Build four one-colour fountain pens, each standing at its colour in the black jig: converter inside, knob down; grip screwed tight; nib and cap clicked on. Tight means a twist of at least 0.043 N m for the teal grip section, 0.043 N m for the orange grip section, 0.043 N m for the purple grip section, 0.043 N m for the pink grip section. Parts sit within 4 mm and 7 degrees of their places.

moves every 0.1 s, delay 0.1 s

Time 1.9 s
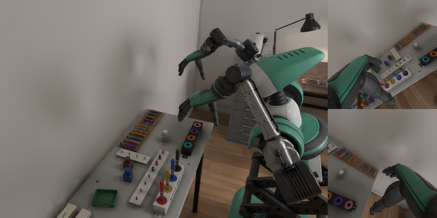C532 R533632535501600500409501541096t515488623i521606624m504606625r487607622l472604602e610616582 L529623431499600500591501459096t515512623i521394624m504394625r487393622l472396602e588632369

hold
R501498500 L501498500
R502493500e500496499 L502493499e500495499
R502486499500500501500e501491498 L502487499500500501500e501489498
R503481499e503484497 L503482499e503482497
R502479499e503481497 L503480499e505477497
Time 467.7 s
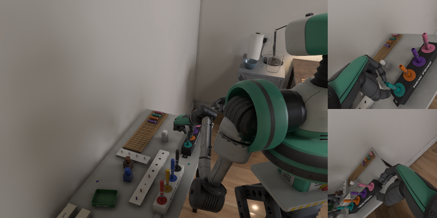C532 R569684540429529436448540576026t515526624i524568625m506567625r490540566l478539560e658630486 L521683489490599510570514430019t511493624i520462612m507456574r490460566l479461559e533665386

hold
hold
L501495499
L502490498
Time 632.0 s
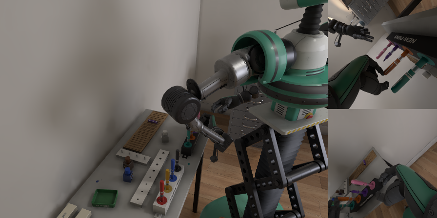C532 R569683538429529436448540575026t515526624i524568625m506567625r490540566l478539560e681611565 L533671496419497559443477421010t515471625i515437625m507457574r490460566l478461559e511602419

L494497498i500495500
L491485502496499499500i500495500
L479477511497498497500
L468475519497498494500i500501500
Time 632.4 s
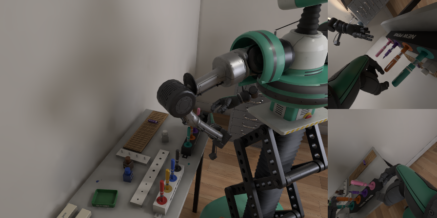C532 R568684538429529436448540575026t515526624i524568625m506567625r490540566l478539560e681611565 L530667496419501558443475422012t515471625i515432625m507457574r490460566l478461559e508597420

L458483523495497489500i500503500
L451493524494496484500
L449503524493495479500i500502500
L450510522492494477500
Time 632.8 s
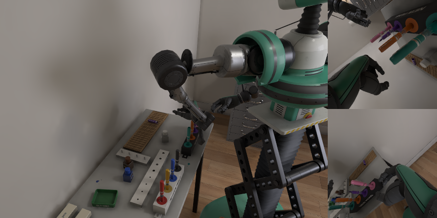C532 R569684538429529436448540575026t515526624i524568625m506567625r490540566l478539560e681611565 L512663506418520554443479421011t515471625i515434625m507457574r490460566l478461559e502578429

L454515521491493476500i500501500
L459518520491493475500
L464520520491494475500
L469520520491494475500
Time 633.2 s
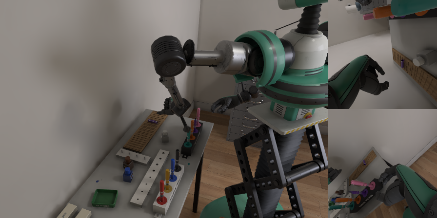C532 R569684538429529436448540575026t515526624i524568625m506567625r490540566l478539560e681611565 L494671515426554541445487418011t515471625i515435626m507457574r490460566l478461559e502568433

L478517516492495479500
L486512512494496485500
L490510510496497488500
L491510510496497488500
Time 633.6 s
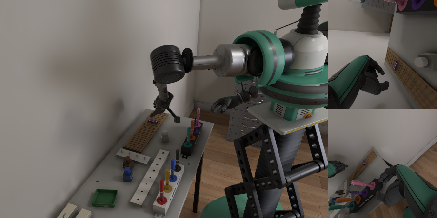C532 R569684538429529436448540575026t515526624i524568625m506567625r490540566l478539560e681611565 L486678521441575529448492415011t515471625i515435626m507457574r490460566l478461559e502574432

L490509509496497489500
L492509509496498489500
L493508512497498489500
L494508512497497489500
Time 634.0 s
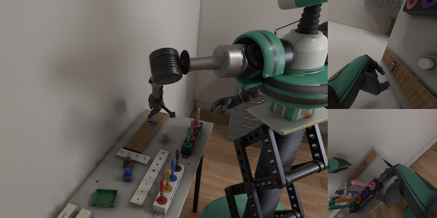C532 R569684538429529436448540575026t515526624i524568625m506567625r490540566l478539560e681611565 L482682525453585522450495414011t515471625i515435626m507457574r490460566l478461559e500578436

L494508511496497490500
L495508510496498490500e495498527
L497509509496498489500e495495534
L497509510496497489500e497490540
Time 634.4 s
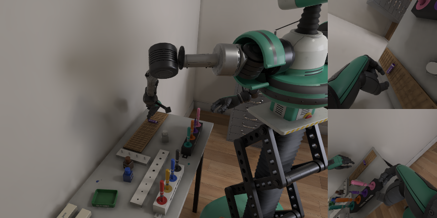C532 R569684538429529436448540575026t515526624i524568625m506567625r490540566l478539560e681611565 L481686529466593515453497412010t515471625i515435626m507457574r490460566l478461559e498578447

L497506510497497491500e501488544
L497504508498498494500e503488539
Le503491523
L499500501
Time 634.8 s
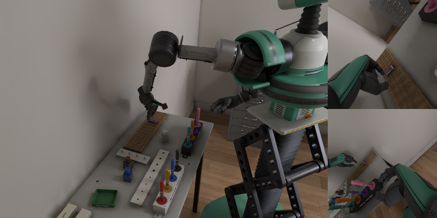C532 R569684538429529436448540575026t515526624i524568625m506567625r490540566l478539560e681611565 L480689533476596510455498411010t515471625i515435626m507457574r490460566l478461559e499573463

hold
hold
L503494498501500502500
L507486496502500504500
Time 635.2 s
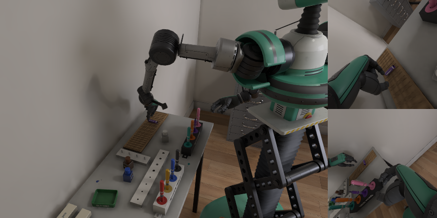C532 R569684538429529436448540575026t515526624i524568625m506567625r490540566l478539560e681611565 L480689533476596510455498411010t515471625i515435626m507457574r490460566l478461559e499572466

L512476492504500507500
L517469489505501509500
L518470490505501508500
L516476492504501507500
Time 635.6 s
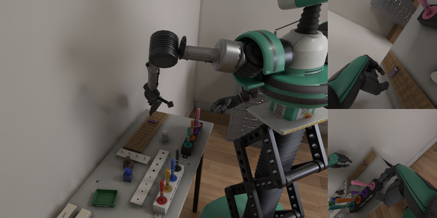C532 R569684538429529436448540575026t515526624i524568625m506567625r490540566l478539560e681611565 L485678529466593517454499411010t515471625i515435626m507457574r490460566l478461559e499569450

L514481492503501506500
L513482493503501506500
L513482493503501505500
L514482493503501505500
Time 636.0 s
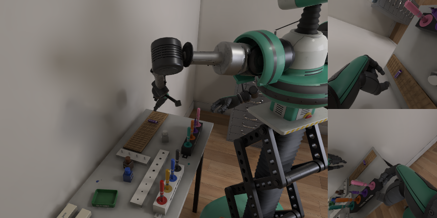C532 R569684538429529436448540575026t515526624i524568625m506567625r490540566l478539560e681611565 L490670526458588522453500412010t515471625i515435626m507457574r490460566l478461559e501569435

L514482492503500505500
L513484493503500505500e508493484
L510487493502500504500e507492489
L508491495501500503500
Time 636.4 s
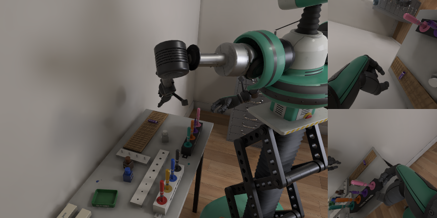C532 R569684538429529436448540575026t515526624i524568625m506567625r490540566l478539560e681611565 L496663523453584527452501412010t515471625i515435626m507457574r490460566l478461559e504568426

hold
hold
hold
hold
hold
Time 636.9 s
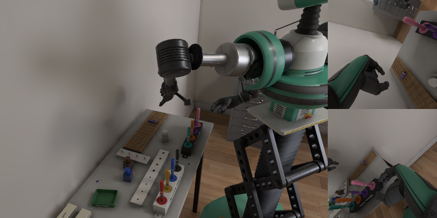C532 R569684538429529436448540575026t515526624i524568625m506567625r490540566l478539560e681611566 L497662523451583527453501412010t515471625i515435626m507457574r490460566l478461559e506567424

L498499502
L494498506501499501500
L488497513501496503500
L482497520501494504500e494518505
L477497523500492504500
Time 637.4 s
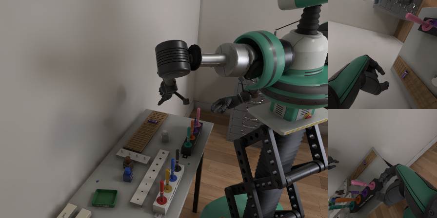C532 R569684538429529436448540575026t515526624i524568625m506567625r490540566l478539560e681611565 L495661525449582527455501411010t515471625i515435626m507457574r490460566l478461559e505568425

L475496525499490503500
L475500522497488501500
L478502518494488498500
L484506512491490493500e499541511
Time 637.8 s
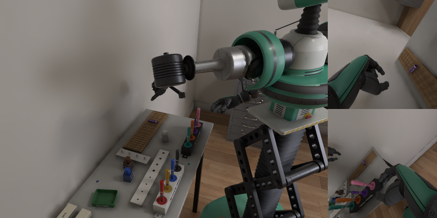C532 R569684538429529436448540575026t515526624i524568625m506567625r490540566l478539560e681611565 L485660535443580518467498405010t515471625i515435626m507457574r490460566l478461559e502580429

L493509506490493487500e502541510
L502512500490496482500e505540508
L509510499492500479500e507538507
L515508497495503477500e509535505
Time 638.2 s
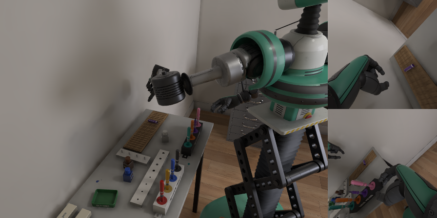C532 R569684538429529436448540575026t515526624i524568625m506567625r490540566l478539560e681611565 L482664537456590499477488403010t515471625i515435626m507457574r490460566l478461559e503597433

L518505496498506477500e511532504
L518502496501507479500e511527503
L516500497503507482500e510522502
L512499497503506487500e508516501
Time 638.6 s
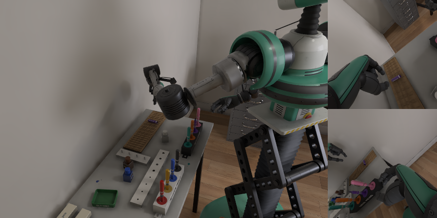C532 R569683538429529436448540575026t515526624i524568625m506567625r490540566l478539560e681611565 L490667535486599497467492406010t515471625i515435626m507457574r490460566l478461559e507610435

L507498498502504492500e505510501
hold
L501500500500500499500
hold
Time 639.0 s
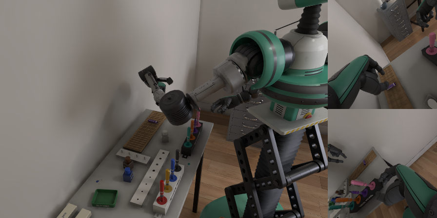C532 R569684538429529436448540575026t515526624i524568625m506567625r490540566l478539560e681611565 L494667534500600500461500408010t515471625i515435626m507457574r490460566l478461559e510615435

hold
L496506501
L490515503
L483530506
L478543508
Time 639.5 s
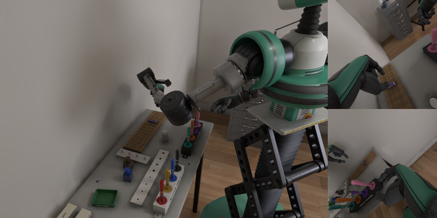C532 R569684538429529436448540575026t515526624i524568625m506567625r490540566l478539560e681611565 L491671535500600500461500408010t515471625i515435626m507457574r490460566l478461559e510616437

L476549509
L477548508501500500500
L483536506
L489522503
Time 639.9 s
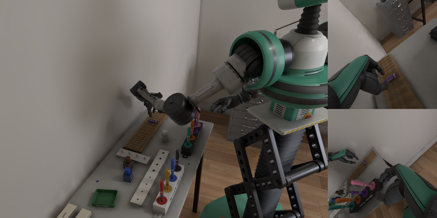C532 R569684538429529436448540575026t515526624i524568625m506567625r490540566l478539560e681611565 L482690539501600500461500408010t515471625i515435626m507457574r490460566l478461559e513625448

L494509502
L498503500
L500500500
hold
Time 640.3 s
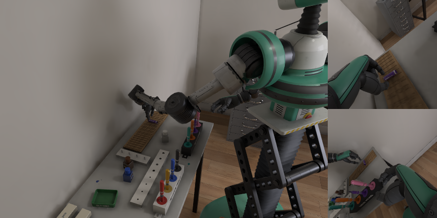C532 R569684538429529436448540575026t515526624i524568625m506567625r490540566l478539560e681611565 L480694540500600500460500408010t515471625i515435626m507457574r490460566l478461559e515627453

L500500500
L501503502
L503507505
L504513508
L504516509
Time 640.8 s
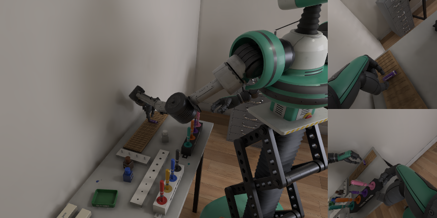C532 R569684538429529436448540575026t515526624i524568625m506567625r490540566l478539560e681611565 L481696541500600500461501408010t515471625i515435626m507457574r490460566l478461559e515627454

L504517507
L502515504
L501510501
L500505500
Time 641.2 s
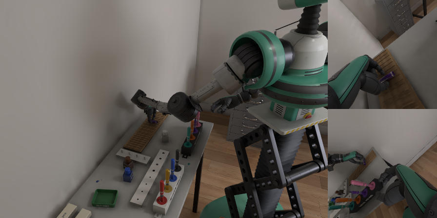C532 R569684538429529436448540575026t515526624i524568625m506567625r490540566l478539560e681611565 L482703544500600500460500408010t515471625i515435626m507457574r490460566l478461559e517629459

L500502500
hold
L500501500
hold
Lt499501500
Le495495499
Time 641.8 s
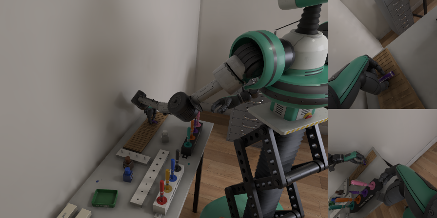C532 R569684538429529436448540575026t515526624i524568625m506567625r490540566l478539560e681611565 L482704544500600500461500408010t515471625i515435626m507457574r490460566l478461559e518630460

Le490490498
Le489487497
Le489488498
Le490488499
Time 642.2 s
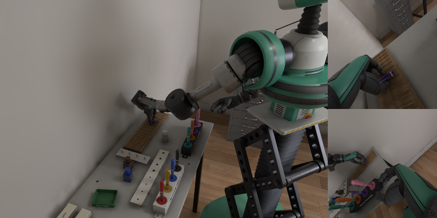C532 R569684538429529436448540575026t515526624i524568625m506567625r490540566l478539560e681611565 L482704544500600500460500408010t515471624i515435625m507457574r490460566l478461559e515626459

Le491489500
Li499500500
hold
hold
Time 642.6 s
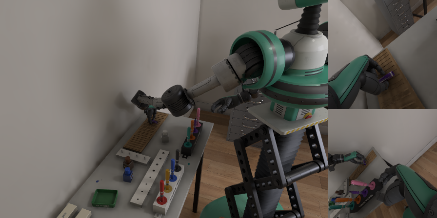C532 R569684538429529436448540575026t515526624i524568625m506567625r490540566l478539560e681611565 L482704544500600500461500408010t515471624i515435625m507457574r490460566l478461559e511622459

Lt500497500i500504500
Lt500495500i501505500
Li501506500
Lt500495500i501507500
L500502499499500500500t500495500i501508499
Lt500500499i501509499
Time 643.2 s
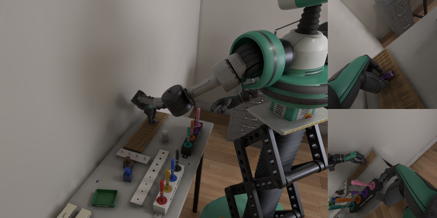C532 R569684538429529436448540575026t515526624i524568625m506567625r490540566l478539560e681611565 L482703544500600501461501408005t515467625i515438627m507457574r490460566l478461559e511622459

Lt500498499
Lt500493498i501509497m500500499
Lt501488497i502512496m500500497r500500497l501500497
hold
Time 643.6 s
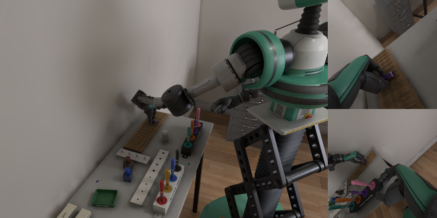C532 R569684538429529436448540575026t515526624i524568625m506567625r490540566l478539560e681611565 L482703544500600500461501408004t515467624i515440627m507457574r490460566l478461559e511622459

Lm500500497r500500497
Lt501490497i502512496m500500497r500500497l501500498
Lm500500497l500500498
hold
Lm500500497r500500497l500500498
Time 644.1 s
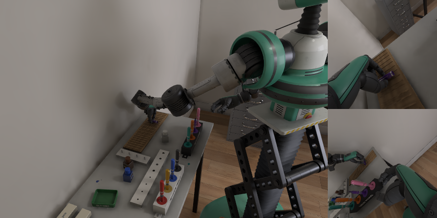C532 R569684538429529436448540575026t515526624i524568625m506567625r490540566l478539560e681611565 L482703544500600500461500408003t515466624i515441626m507457569r490460561l479461555e511622459

hold
Lm500500497r500499497l500499498
hold
Lm500500497l500499498
Lm500499498r499499499l500499499
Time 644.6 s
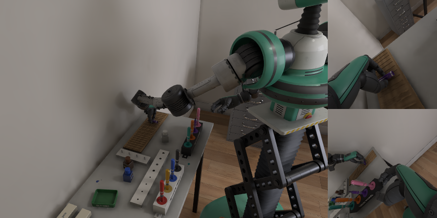C532 R569684538429529436448540575026t515526624i524568625m506567625r490540566l478539560e681611565 L482703544500600500461500408003t515466624i515441626m507456565r490459558l479460552e511622459

hold
L500499498
L500494498m500499499r500499499l500499499
L500486499500501501500
L501478500501501503500
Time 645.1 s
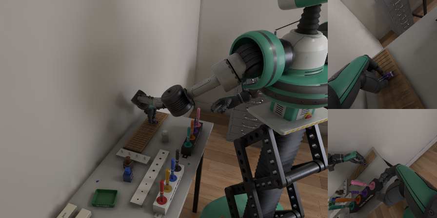C532 R569684538429529436448540575026t515526624i524568625m506567625r490540566l478539560e681611565 L482703544500600500461500408003t515466624i516441626m507455563r490458557l478459551e511622458

L504472497504501507500
L508469495507501512500
L513468492509502518500
L518469491511502521500
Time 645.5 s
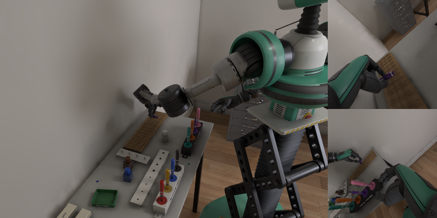C532 R569684538429529436448540575026t515526624i524568625m506567625r490540566l478539560e681611565 L483692543490599505459501409004t515466624i516441626m507455563r490458556l478458551e507615448

L520473491510503519500
L520478492509503516500
L518482492508502515500
L519485493508502514500
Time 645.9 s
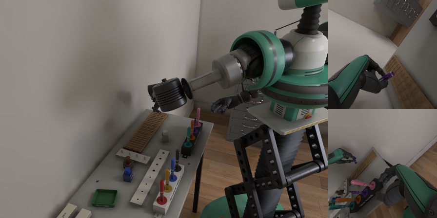C532 R569684538429529436448540575026t515526624i524568625m506567625r490540566l478539560e681611565 L488681539464591520456503410004t515466624i516441626m507455563r490458556l478458551e504600434

L519486493507502512500
L518487493506502512500e505494484
L519488493507502513500e508502483
L522489491508502514500
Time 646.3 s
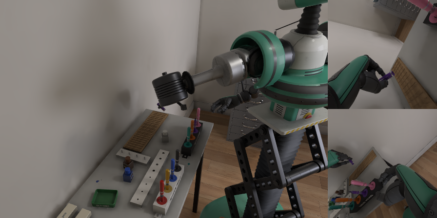C532 R569684538429529436448540575026t515526624i524568625m506567625r490540566l478539560e681611565 L496674537449580531452504412004t515466624i516441626m507455563r490458556l478458551e504594428

L522487489508502515500
L524487487509501517500
L531487484510502520500
L537487481511502522500
